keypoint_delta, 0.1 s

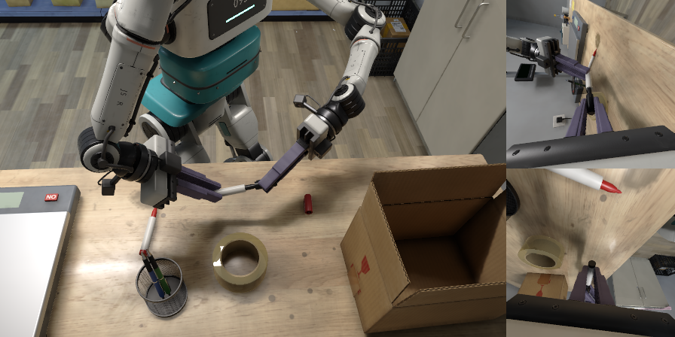R -58 659 434, 69 71 16, -14 -8 99, 15. L 53 646 447, -69 36 -63, 14 92 37, 17. Camera 748, 3 80 60, 100 -4 0

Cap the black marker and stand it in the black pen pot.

R505499501497498515501501486 L496501499498484494503516507
